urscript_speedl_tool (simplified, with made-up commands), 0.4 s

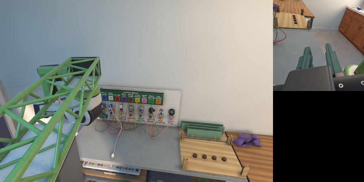R -232 685 1044, 85 14 -50, -41 -39 -82, 30. Base. Camera 930, 0 42 91, 100 0 0

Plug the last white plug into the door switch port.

speedl(in_tool([-0.108, 0.017, 0.125, -0.08, -0.94, 0.91]), a=5)
rq_move(175)
set_base([0.000, 0.000, 0.000])
